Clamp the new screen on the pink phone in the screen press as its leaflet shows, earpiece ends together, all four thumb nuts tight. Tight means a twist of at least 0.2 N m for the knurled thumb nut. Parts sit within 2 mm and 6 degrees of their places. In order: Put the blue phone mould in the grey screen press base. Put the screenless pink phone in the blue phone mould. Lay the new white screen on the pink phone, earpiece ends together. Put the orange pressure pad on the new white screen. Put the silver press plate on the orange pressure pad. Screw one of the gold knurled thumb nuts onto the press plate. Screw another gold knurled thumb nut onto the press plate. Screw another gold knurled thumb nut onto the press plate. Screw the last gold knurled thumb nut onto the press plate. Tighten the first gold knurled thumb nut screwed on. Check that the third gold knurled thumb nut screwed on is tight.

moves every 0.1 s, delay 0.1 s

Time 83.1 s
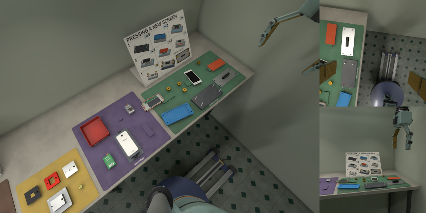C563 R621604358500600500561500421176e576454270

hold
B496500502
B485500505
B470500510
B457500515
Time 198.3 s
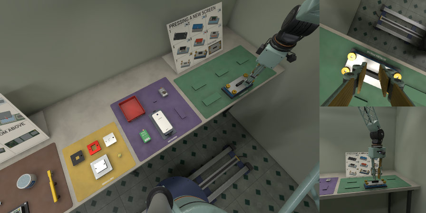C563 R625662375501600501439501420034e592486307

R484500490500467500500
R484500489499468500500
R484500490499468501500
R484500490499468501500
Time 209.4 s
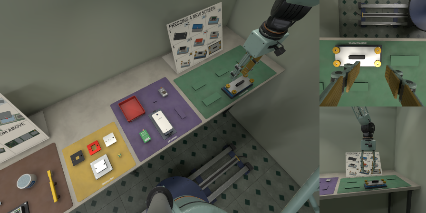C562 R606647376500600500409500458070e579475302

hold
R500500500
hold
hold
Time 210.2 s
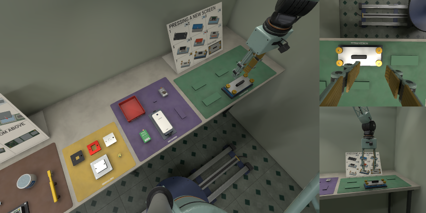C563 R607645376500600500409500458070e579474301

hold
hold
hold
hold
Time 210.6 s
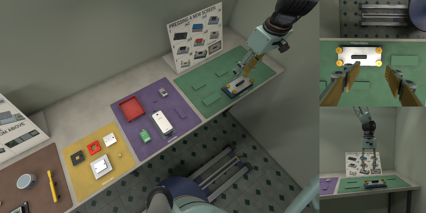C563 R607645376500600500409500458070e579474301

done
